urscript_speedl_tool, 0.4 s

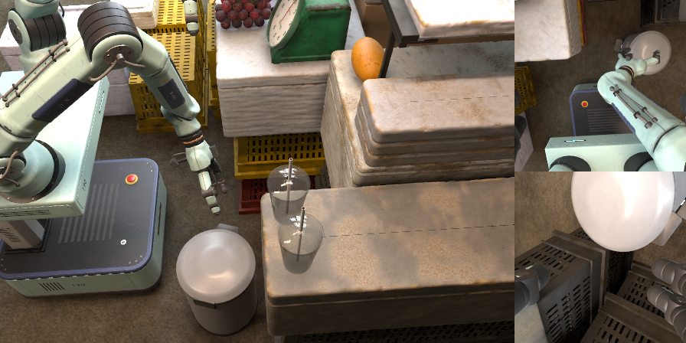R -141 1073 680, 29 82 -49, -3 52 85, 101, tips 0 -63 177, 15 61 178, -15 61 178. L -150 552 858, 0 100 0, 6 0 -100, 152, tips 0 92 177, 15 -91 178, -15 -91 178. Camera 1649, -2 81 58, 100 2 0

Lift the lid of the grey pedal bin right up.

speedl(in_tool([0.037, 0.158, 0.118, 0.34, -0.17, -0.02]), a=5) # right
rq_move(84) # right
set_thumb([0.000, 0.000, 0.000]) # right
set_index([0.000, 0.000, 0.000]) # right
set_middle([0.000, 0.000, 0.000]) # right
speedl(in_tool([0.000, 0.000, 0.000, 0.00, 0.00, 0.00]), a=5) # left
rq_move(0) # left
set_thumb([0.000, 0.000, 0.000]) # left
set_index([0.000, 0.000, 0.000]) # left
set_middle([0.000, 0.000, 0.000]) # left
